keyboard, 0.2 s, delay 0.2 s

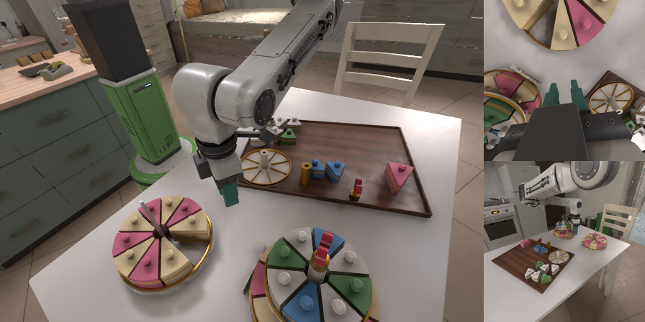R -64 357 303, 0 100 0, -38 0 92, 26. Base. Camera 484, -7 66 75, 99 10 0

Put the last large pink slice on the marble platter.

> d47 f1 w11 q4 z9
